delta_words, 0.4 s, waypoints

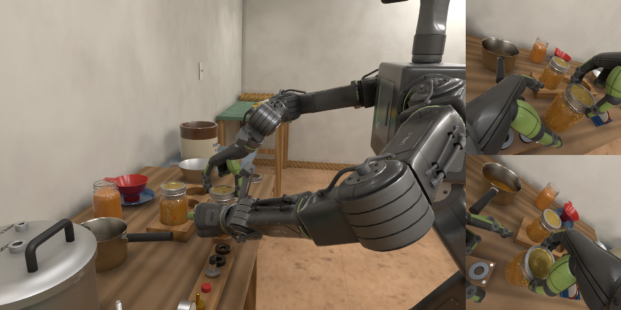R -23 355 902, 0 100 0, -92 0 40, 65, tips 15 7 125, 24 88 125, 6 86 125, -10 43 56, -22 42 50. L -33 390 817, 16 50 85, 98 0 -19, 96, tips 15 10 123, 23 -104 125, 6 -105 125, -10 -40 66, -21 -39 60. Base. Camera 500, 0 27 96, 100 -1 0

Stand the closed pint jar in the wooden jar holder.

R right 20 up 70 away 30 ccw 7 close 15t502535494i498480498m501485498r500500500l500500500 L right 18 up 40 near 66 tipaway 0t500501500i500500500m500500500l499500500 B499499500
